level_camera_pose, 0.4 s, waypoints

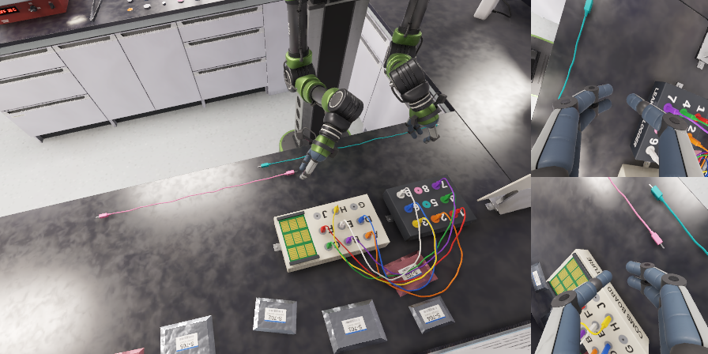R 78 789 487, -39 91 -16, 31 29 91, 20, tips 0 -19 145, 12 17 146, -12 18 146. L 473 789 611, 32 95 0, 47 -16 -87, 20, tips 0 19 145, 12 -18 147, -12 -18 147. Base. Camera 920, -5 86 51, 100 6 0
R520697372461591484531529591020t500500500i500500500m500500500 L618697403532595500547484413020t500500500i500500500m500500500 B500500500

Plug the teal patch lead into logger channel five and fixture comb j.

R509703382436576489495510599020 L629703415558580516527499404019i500501500m500499500
